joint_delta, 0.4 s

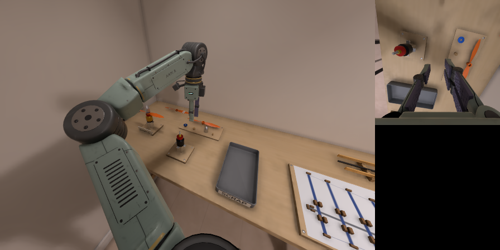R joints -66 113 74 87 -114 -106 59, 704 158 151, -2 -1 -100, 100 7 -2, 32. Torso joints 569. Base. Head 18 37. Camera 238 27 462, 75 25 -61, 32 -95 0

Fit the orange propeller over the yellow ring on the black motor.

R654476570329571517633500 B500500500
